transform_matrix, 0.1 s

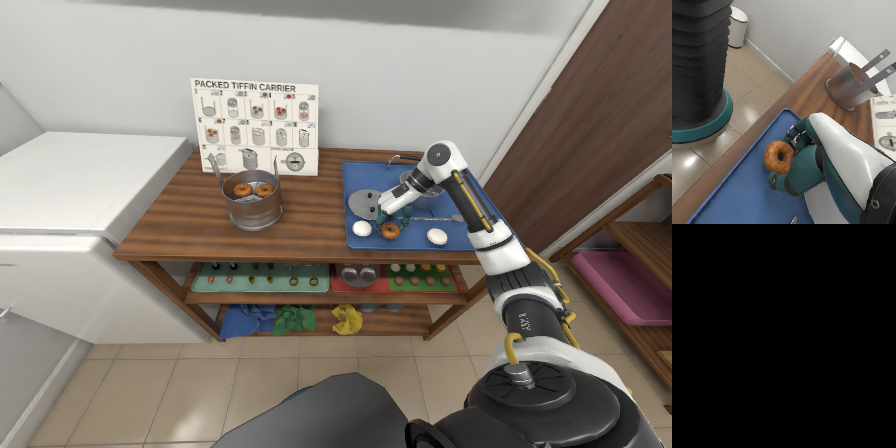R 439 -380 41, -10 -4 -99, 23 97 -6, 32, tips 15 14 124, 15 78 125, 7 44 67, -10 40 60, -21 40 54. Base. Head -25 40. Camera 135 -41 507, 60 -32 -73, -42 -91 6
matrix: -0.968 0.230 -0.096 0.439 0.234 0.971 -0.037 -0.380 0.085 -0.058 -0.995 0.041; gripper: 0.032; thumb: 0.015 0.014 0.124; index: 0.015 0.078 0.125; middle: 0.007 0.044 0.067; ring: -0.010 0.040 0.060; little: -0.021 0.040 0.054
base: 0.000 0.000 0.000
head: -0.439 0.699

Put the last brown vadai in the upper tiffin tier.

matrix: -0.955 0.281 -0.095 0.450 0.284 0.959 -0.023 -0.376 0.085 -0.049 -0.995 0.086; gripper: 0.017; thumb: 0.016 0.020 0.124; index: 0.016 0.073 0.125; middle: 0.007 0.044 0.066; ring: -0.010 0.041 0.059; little: -0.021 0.041 0.053
